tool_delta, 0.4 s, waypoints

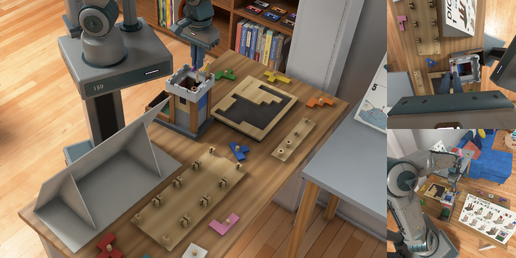R 19 772 1045, -1 100 -3, -79 1 62, 7. Base. Camera 1079, 1 71 71, 100 -1 0

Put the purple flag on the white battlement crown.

R502511518500500489493 B500500500
